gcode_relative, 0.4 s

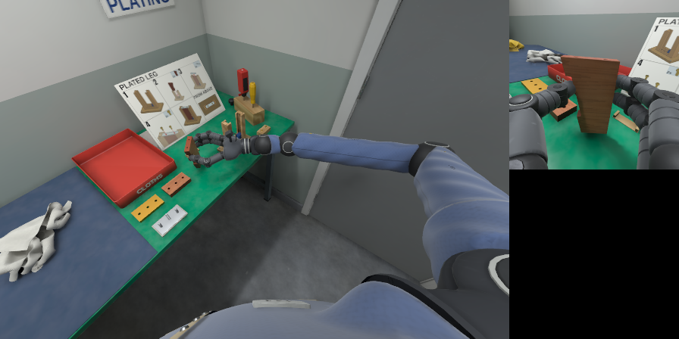R 704 105 104, 13 99 -6, 99 -13 6, 55, tips 0 -38 176, 15 39 178, -15 39 178. Base. Camera 132 -20 619, 64 -12 -76, -18 -98 0

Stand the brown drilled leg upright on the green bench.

G91 G1 X0.0 Y1.3 Z-3.3 A1.9 B2.1 C0.0 S40.0
